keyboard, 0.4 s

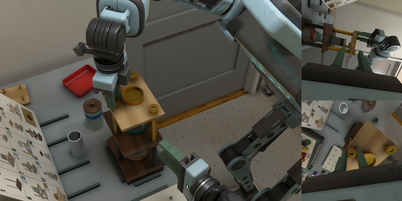R -102 767 673, 0 100 0, 29 0 96, 26. L 26 801 538, -64 0 77, 0 -100 1, 36. Camera 1066, -1 75 66, 100 1 0

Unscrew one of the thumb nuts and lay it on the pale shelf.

R> q6 x7
